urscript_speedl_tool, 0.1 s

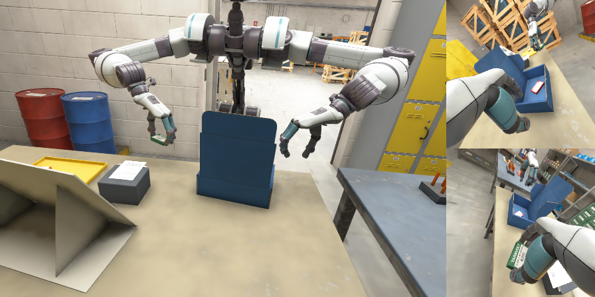R -221 376 845, 0 100 0, 82 0 -57, 70, tips 22 14 153, 30 104 155, 6 104 154. L 259 334 690, -18 98 -4, 96 18 19, 56, tips 21 -20 153, 30 -96 155, 6 -96 155. Base. Camera 498, 3 44 90, 100 -6 0

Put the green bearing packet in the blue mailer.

speedl(in_tool([0.132, 0.193, -0.024, 0.08, 0.02, 0.19]), a=5) # right
rq_move(136) # right
set_thumb([0.000, 0.000, 0.000]) # right
set_index([0.000, 0.000, 0.000]) # right
set_middle([0.000, 0.000, 0.000]) # right
speedl(in_tool([0.000, 0.000, 0.000, 0.00, 0.00, 0.00]), a=5) # left
rq_move(135) # left
set_thumb([0.000, 0.000, 0.000]) # left
set_index([0.000, 0.000, 0.000]) # left
set_middle([0.000, 0.000, 0.000]) # left
set_base([0.000, 0.000, 0.00])
